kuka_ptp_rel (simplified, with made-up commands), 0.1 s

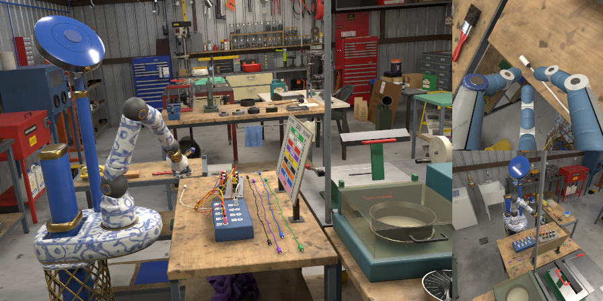R joints 27 21 74 136 48 6 81, 325 357 1008, 14 65 -75, 10 -76 -64, 20, tips 0 -18 146, 16 9 147, -15 9 146. Torso joints 542. Base. Camera 471 -1662 1685, 3 96 -27, 100 -6 -7

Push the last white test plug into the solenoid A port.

PTP_REL {A1 -1.59, A2 7.96, A3 -0.18, A4 0.27, A5 -1.14, A6 -5.36, A7 -0.62}
GRIP(19.3)
